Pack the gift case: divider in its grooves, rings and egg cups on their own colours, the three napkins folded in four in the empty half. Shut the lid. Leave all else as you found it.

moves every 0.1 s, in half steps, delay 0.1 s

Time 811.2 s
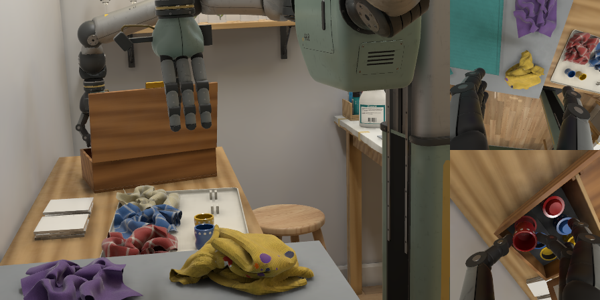C512 R407600752500600500597500477035t500472645i523578645m500525646r477578645e478501745 L481542527500600500478500598126t500576645i523426647m500426647r477426647e555457516

hold
R504498500
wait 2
R504500498
R504504500
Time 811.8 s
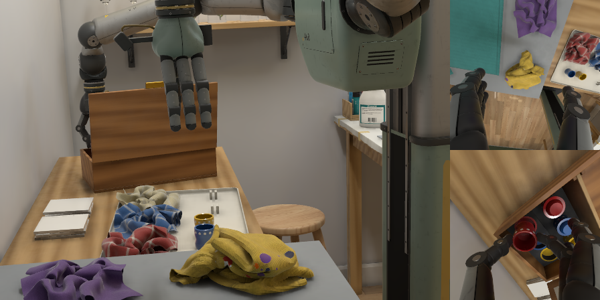C512 R407600752500600500597500477035t500472645i523578645m500525646r477578645e478501745 L482542527500600500478500598126t500576645i523426647m500426647r477426647e555457516

R504506500e498516492
R504508500
R504510500
R504510500
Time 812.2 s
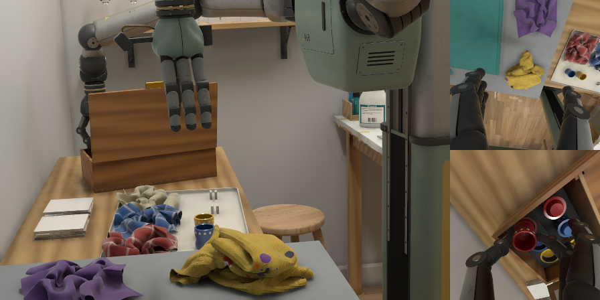C512 R408602752500600500597500477035t500472645i523578645m500525646r477578645e478503746 L482542527500600500478500598126t500576645i523426647m500426647r477426647e555457516

R504510500
R504508498
R502506499
R502504499
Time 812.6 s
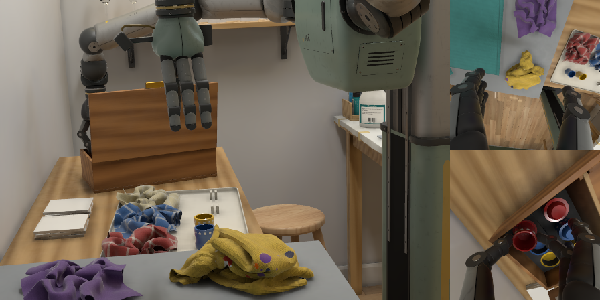C512 R408604752500600500597500477035t500472645i523578645m500525646r477578645e478505745 L482542527500600500478500598126t500576645i523426647m500426647r477426647e555457516

hold
hold
hold
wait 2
R505498497
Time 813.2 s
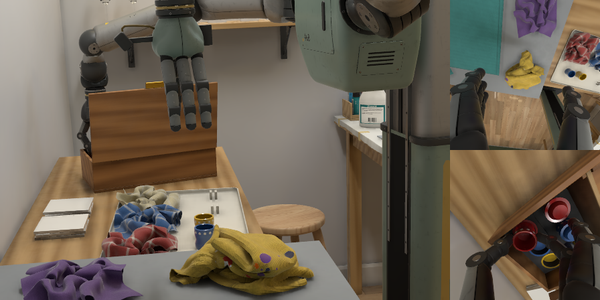C512 R408605752500600500597500477035t500472645i523578645m500525646r477578645e478505745 L482542527500600500478500598126t500576645i523426647m500426647r477426647e555457516

hold
hold
hold
Rt500505499m500493499
Rt500499500m500499500
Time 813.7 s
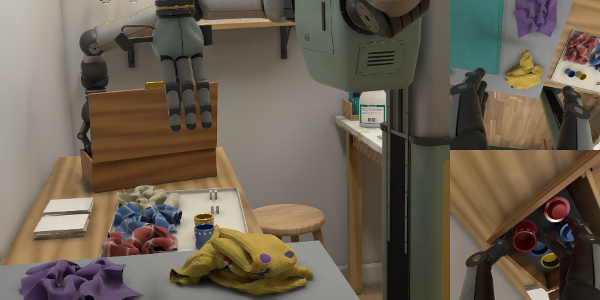C512 R408605752500600500597500477035t500472645i523578645m500525646r477578645e478505745 L482542527500600500478500598126t500576645i523426647m500426647r477426647e555457516

Rm500501500
Rt500499500
Rt500499500m500501500
Rt500499500
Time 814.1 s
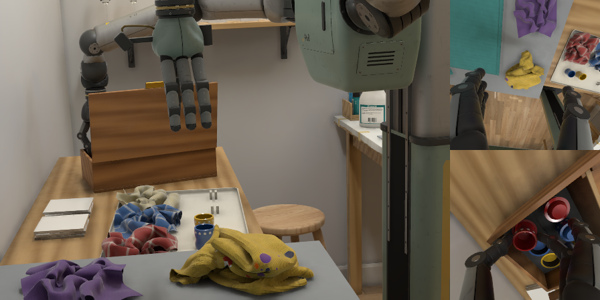C512 R408605752500600500597500477039t500471645i523578645m500527647r477578645e478505745 L482542527500600500478500598126t500576645i523426647m500426647r477426647e555457516

Rt500497500m500502500
hold
Rt500498500
Ri500507497r500507497
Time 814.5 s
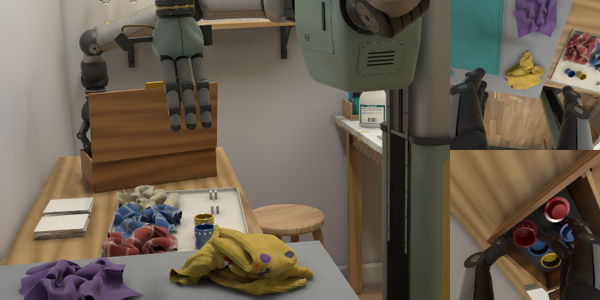C512 R408605752500600500597500477042t500469645i523578645m500529647r477578645e478505745 L482542527500600500478500598126t500576645i523426647m500426647r477426647e555457516

Ri500516492m500501500r500514492
Ri500516491r500514492
Ri500513491r500513491
Rr500511492
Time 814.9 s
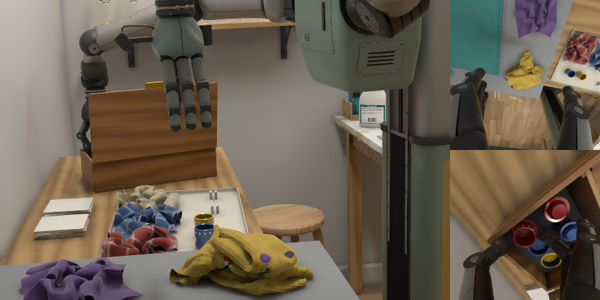C512 R408605752500600500597500477044t500468645i523592638m500530647r477589639e478505745 L482542527500600500478500598126t500576645i523426647m500426647r477426647e555457516

Ri500506495r500509493
hold
Rr500504497
R504494500r500503498
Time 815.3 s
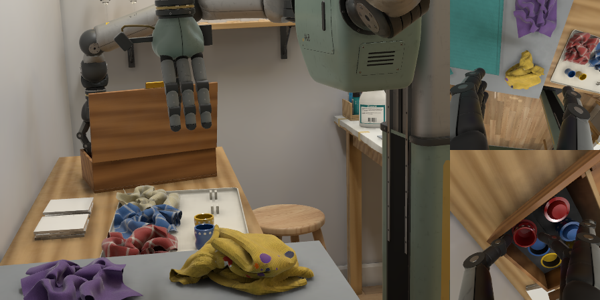C512 R408605752500600500597500477044t500468645i523595636m500530647r477600631e478505745 L482542527500600500478500598126t500576645i523426647m500426647r477426647e555457516

R504488500i500503497
R502476499i500504496
R502464499
R504448500
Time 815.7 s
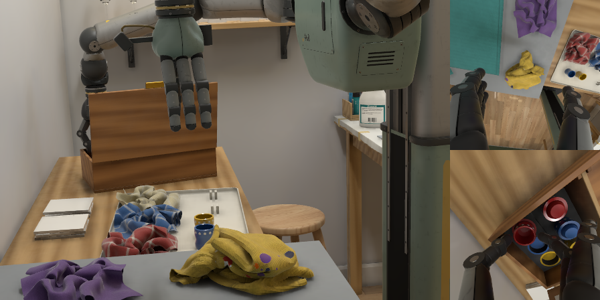C512 R408603752500600500597500477044t500468645i523595636m500530647r477603629e478504746 L482542527500600500478500598126t500576645i523426647m500426647r477426647e555457516

R504432500
R505418497
R510408493
R517406486
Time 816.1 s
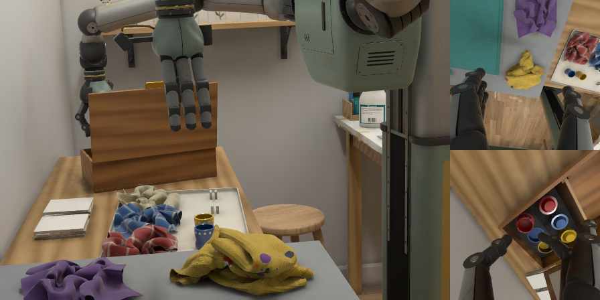C512 R408589752500600500597500477044t500468645i523595636m500530647r477603629e480497748 L482542527500600500478500598126t500576645i523426647m500426647r477426647e555457516

R524410478
R534416470e523446513
R543418461e529444516
R549420456e530444513
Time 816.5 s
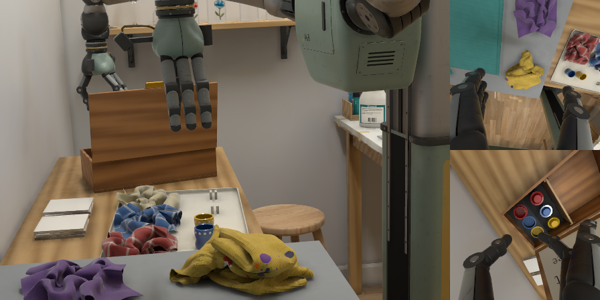C512 R412570747499600500597501477044t500468645i523595636m500530647r477603629e485486753 L482542527500600500478500598126t500576645i523426647m500426647r477426647e555457516

R550422453e530438505
R549426451e529436498
R548434445e524444494
R546448437e519456492
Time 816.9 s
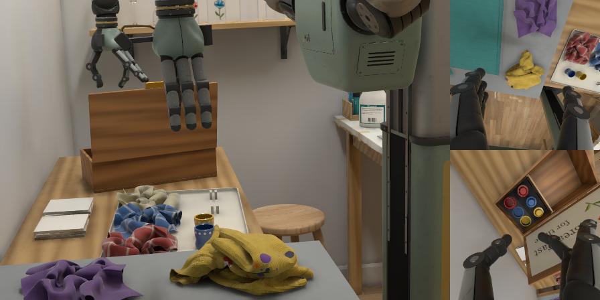C512 R422554737499600500597501477044t500468645i523595636m500530647r477603629e493473756 L482542527500600500478500598126t500576645i523426647m500426647r477426647e555457517

R544464429e510470490
R542478418e504476486
R540490410e499470478
R543498407499498498500e495474473
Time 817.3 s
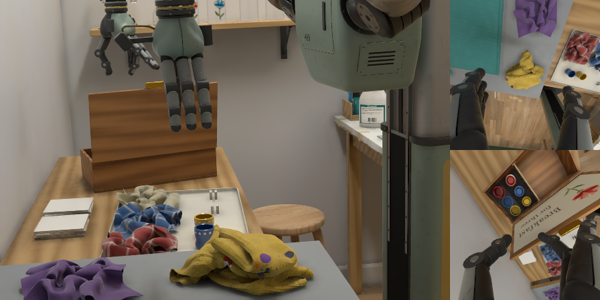C512 R431545722500600500597501477044t500468645i523595636m500530647r477603629e497466755 L482542527500600500478500598126t500576645i523426647m500426647r477426647e555457517

R543502407497496499500e489484474
R542506409498492501500
R542508409500488500500
R543512411499484498500
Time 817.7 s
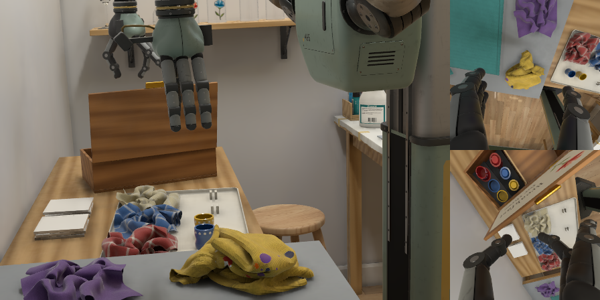C512 R440546702500600501598501480044t500468645i523595636m500530647r477603629e496461750 L482542527500600500478500598126t500576645i523426647m500426647r477426647e555457517

R545516410497478499500
R546518412498476501500e477490458
R546518412500478500500e475488450
R544518413497478499500e473492446
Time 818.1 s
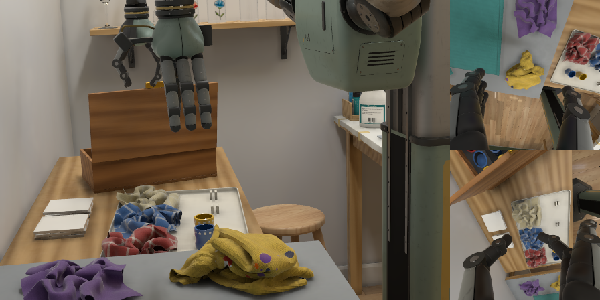C512 R450550682500600501600500494044t500468645i523595636m500530647r477603629e491459742 L482542527500600500478500598126t500576645i523426647m500426647r477426647e555457517

R544522413497476499500
R545524415500474500500
R546528416500474500500
R545534419497472499500
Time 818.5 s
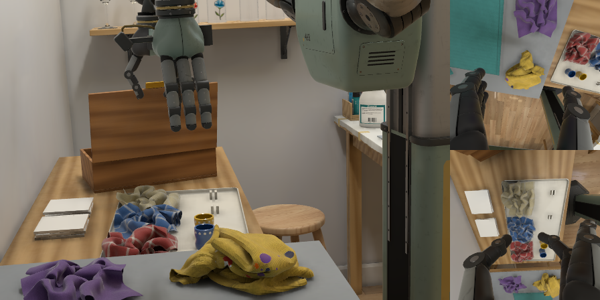C512 R459554663500600501599500512044t500468645i523595636m500530647r477603629e485458729 L482542527500600500478500598126t500576645i523426647m500426647r477426647e555457516

R543540420497470499500
R544544422500468500500
R543546423500466500500
R543546423498468501500
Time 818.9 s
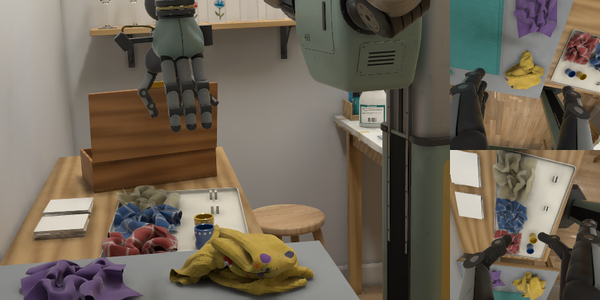C512 R469563645500600501594500534044t500468645i523595636m500530647r477603629e479460713 L482542527500600500478500598126t500576645i523426647m500426647r477426647e555457516

R543546424498468501500
R543548427498468501500
R540550431500470500500
R536554440499474498500
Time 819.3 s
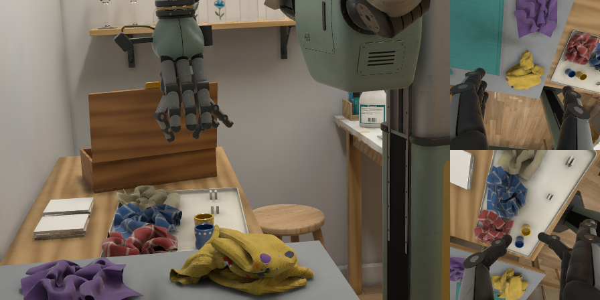C512 R477573628500600501583500556044t500468645i523595636m500530647r477603629e475465694 L482542526500600500478500598126t500576645i523426647m500426647r477426647e555457516

R529558453497482499500
R521566468498490501500e496540446
R516572480498494501500
R511566487
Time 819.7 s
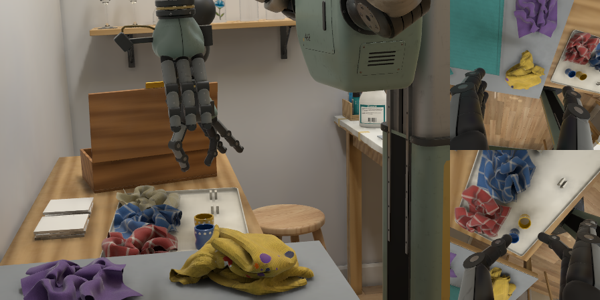C512 R484587617500600501574499567044t500468645i523595636m500530647r477603629e474474679 L482542526500600500478500598126t500576645i523426647m500426647r477426647e555457517

R509560491
R506548494
R505532497
R503516501
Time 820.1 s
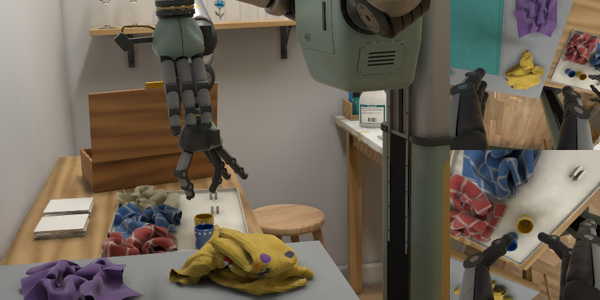C512 R486600614500600500573500568044t500468645i523595636m500530647r477603629e472483673 L482542526500600500478500598126t500576645i523426647m500426647r477426647e555457517

hold
hold
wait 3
R500500504
hold
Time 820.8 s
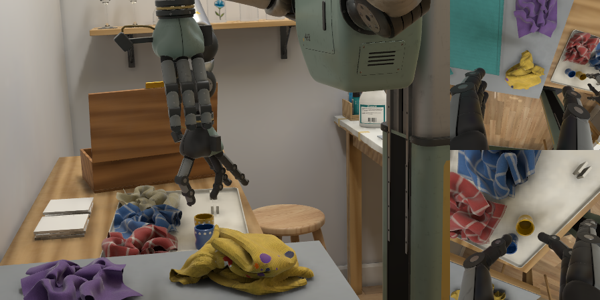C512 R486602614500600500573500568044t500468645i523595636m500530647r477603629e472485673 L482542526500600500478500598126t500576645i523426647m500426647r477426647e555457517

hold
hold
R501502502t500497500m500503500
R503506501t500496500m500504500
R503514501t500496500m500504500
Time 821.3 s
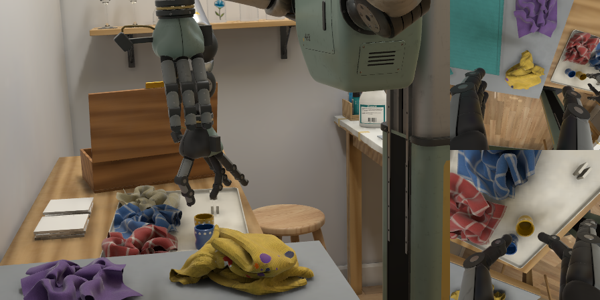C512 R485603614500600500573500568045t500468645i523595636m500530647r477603629e472485673 L482542526500600500478500598126t500576645i523426647m500426647r477426647e555457517

R501520502
R501524502
R504526503
R504526503
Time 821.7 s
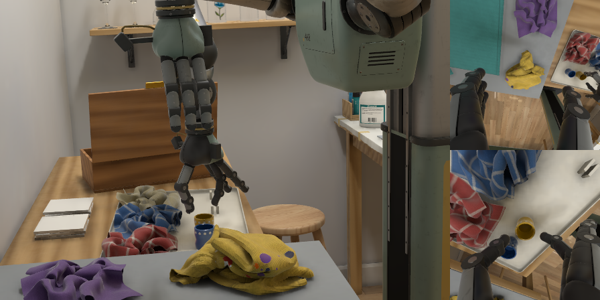C512 R486607614500600500573500568052t500465645i523595636m500534647r477603629e472488672 L482542526500600500478500598126t500576645i523426647m500426647r477426647e555457517

R501524502
R501520502
R501514502
R502510504
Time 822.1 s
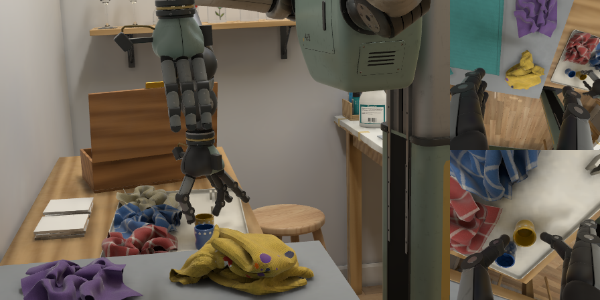C512 R486612614500600500573500568052t500464645i523595636m500534647r477603629e471492670 L482542526500600500478500598126t500576645i523426647m500426647r477426647e555457517

R502506504
hold
hold
hold
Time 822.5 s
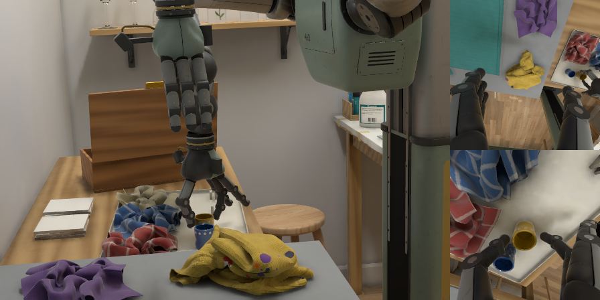C512 R486614614500600500573500568052t500464645i523595636m500534647r477603629e471494670 L482542526500600500478500598126t500576645i523426647m500426647r477426647e555457517

Rt500503500i500508493m500496500
Rt500505500m500495500
Ri500507494m500495500
Rt500505500m500495500
Rt500505500m500495500
Rt500505500m500495500
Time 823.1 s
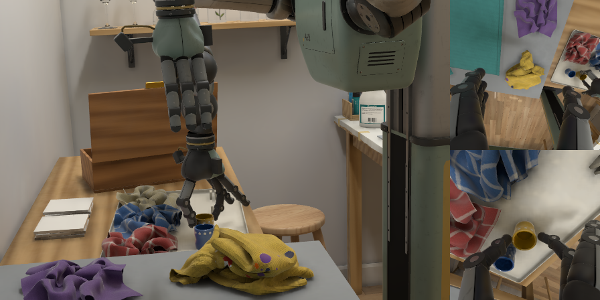C512 R486614614500600500573500568043t500468645i523600632m500529647r477603629e471494670 L482542526500600500478500598126t500576645i523426647m500426647r477426647e555457517

Rt500505500m500495500
Rt500501500m500497499
Rt500504499i500501499m500492498r500498501
Rt500508498i500497502m500486496r500495504
Rt500510497i500494505m500485495r500494505
Rt500511497i500493505m500484495r500494505
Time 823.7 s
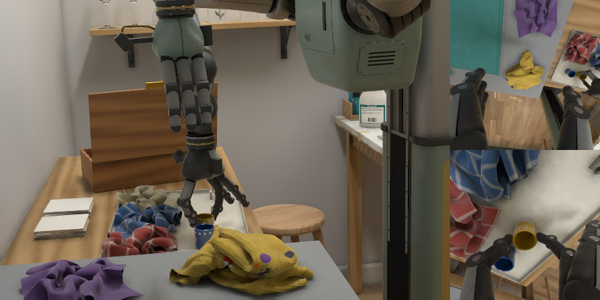C512 R486614614500600500573500568036t500471645i523599632m500525647r477600631e471494670 L482542526500600500478500598126t500576645i523426647m500426647r477426647e555457517

Ri500495504r500494505
Ri500496503r500494505
Rr500493505
hold
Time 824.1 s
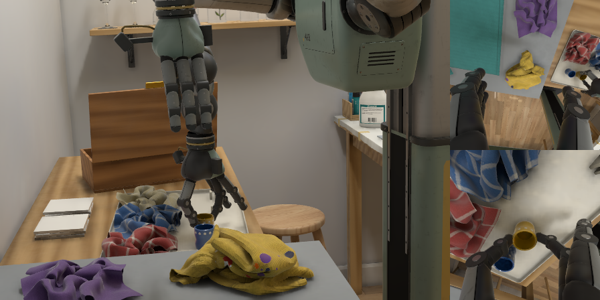C512 R486614614500600500573500568035t500472645i523590640m500525646r477594636e471494670 L482542526500600500478500598126t500576645i523426647m500426647r477426647e555457517

hold
R501494502i500499500r500496502
R501486502
R501474502r500496502e505478497
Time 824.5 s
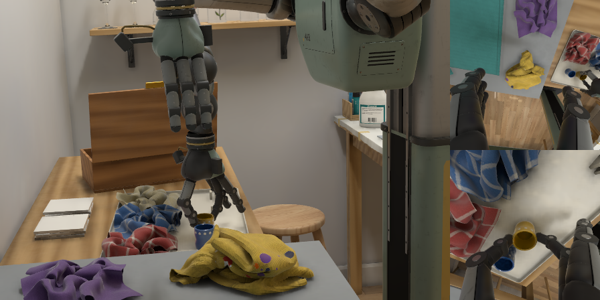C512 R486614614500600500573500568035t500472645i523589640m500525646r477588641e471493670 L482542526500600500478500598126t500576645i523426647m500426647r477426647e555457517

R502462504i500496502r500496502
R498446505i500494503r500495502
R496430509
R491418514i500495503r500496502
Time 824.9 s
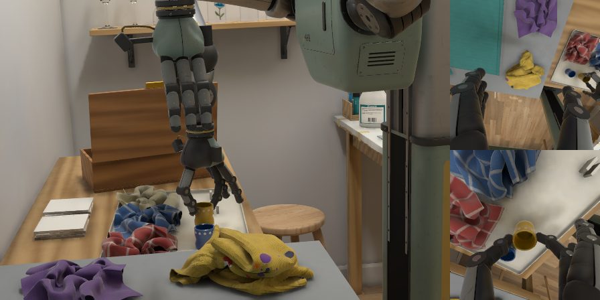C512 R486606615500600500573500568035t500472645i523585642m500525646r477583643e472487672 L482542526500600500478500598126t500576645i523426647m500426647r477426647e555457517

R486412521i500495502r500497501
R481414533502498499500
R475420547
R469428560500496500500e511446571
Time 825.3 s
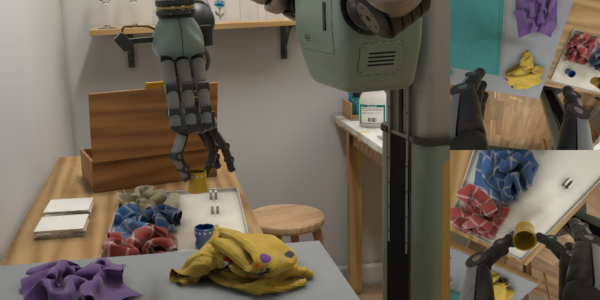C512 R482588619500600500573500568035t500472645i523579645m500525646r477578645e473475681 L482542526500600500478500598126t500576645i523426647m500426647r477426647e555457517

R463434570500494500500
R461438575500494500500
R460438578500494500500
R459440576
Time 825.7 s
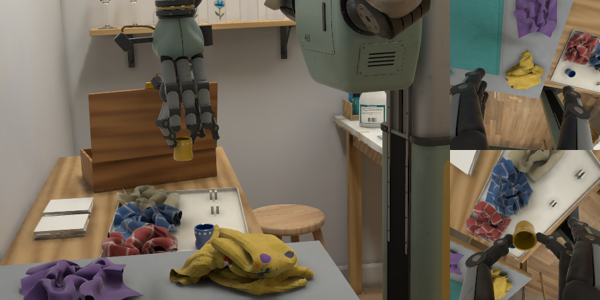C512 R474574633500600500571500571035t500472645i523578645m500525646r477578645e476464699 L482542526500600500478500598126t500576645i523426647m500426647r477426647e555457517

R461440575502496499500
R461440575502494499500e531468567
R459440576501494502500
R458444579501494502500
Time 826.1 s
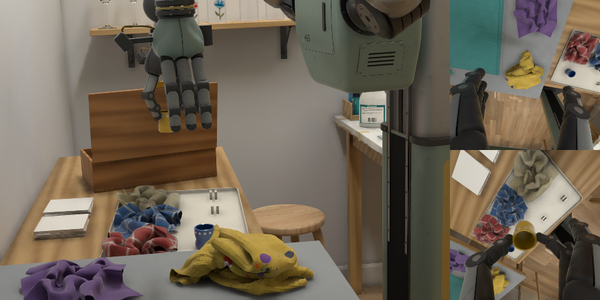C512 R465561649501600500568500574035t500472645i523578645m500525646r477578645e481457716 L482542526500600500478500598126t500576645i523426647m500426647r477426647e555457517

R459452581
R457460584502496499500
R455468585502496499500e527492547
R454474588500496500500
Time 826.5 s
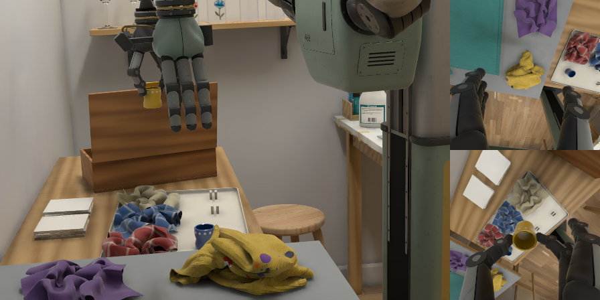C512 R456550666500600500565500576035t500472645i523578645m500525646r477578645e488454730 L482542527500600500478500598126t500576645i523426647m500426647r477426647e555457517

R454476588501496502500
R454478588501496502500
R452476589
R453478591503498501500e515498519
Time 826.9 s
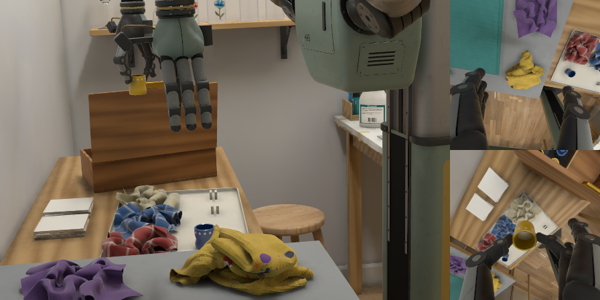C512 R445545685500600499562501578035t500472645i523578645m500525646r477578645e494455740 L482542527500600500478500598126t500576645i523426647m500426647r477426647e555457517

R455482590503496501500e511496512
R458486591e507502510
R458490591e502506508
R458496591e495512507
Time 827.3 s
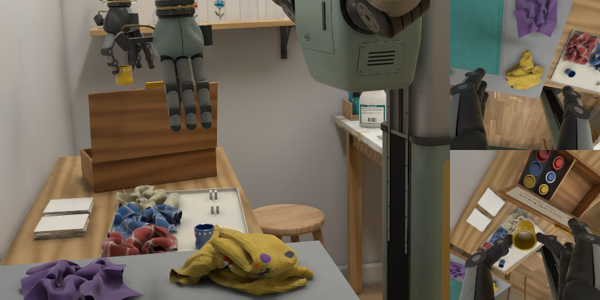C512 R435542705500600500561500579035t500472645i523578645m500525646r477578645e497455745 L482542527500600500478500598126t500576645i523426647m500426647r477426647e555457516

R458502591e489520508
R463516579e481530508
R467530561e478532505
R472552537
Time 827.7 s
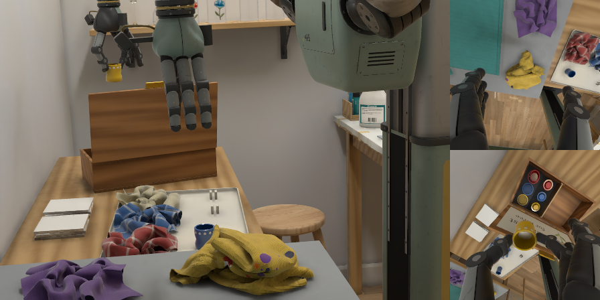C512 R426543723500600500561500579035t500472645i523578645m500525646r477578645e496459748 L482542527500600500478500598126t500576645i523426647m500426647r477426647e555457517

R480572518
R485586501e468556504
R486596491e464570505
R488598490e468570504
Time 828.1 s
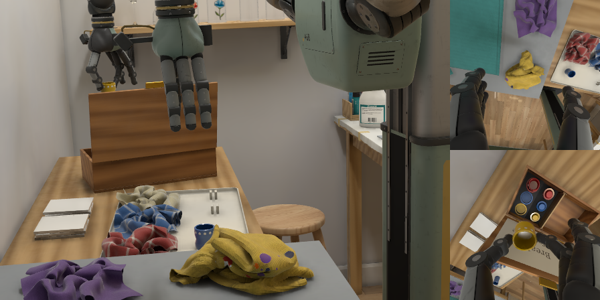C512 R420558728500600500561500579035t500472645i523578645m500525646r477578645e490468749 L482542527500600500478500598126t500576645i523426647m500426647r477426647e555457516

R489594492e470566500
R492588493e474564498
R494582494e478562498
R498574496
